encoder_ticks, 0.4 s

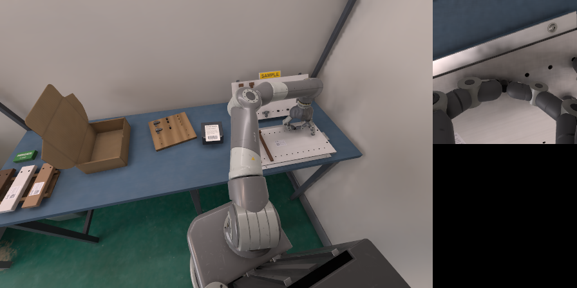R joints 18 75 -74 74 42 87 9, 441 -567 26, -6 -11 -99, -52 -85 12, 5, tips 0 -16 157, 30 94 177, 0 12 159, -30 95 176. Torso joints 735. Base. Head -23 53. Camera 9 128 747, 56 -24 -79, -39 -92 0
2248,2902,1203,2895,2522,3042,2149,5,0,-16,157,30,94,177,0,12,159,-30,95,176,735,0,0,2048,1789,2647

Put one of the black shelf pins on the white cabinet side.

2250,2907,1207,2893,2527,3037,2151,0,0,-6,151,30,94,177,0,-4,151,-30,95,176,735,0,0,2048,1790,2647
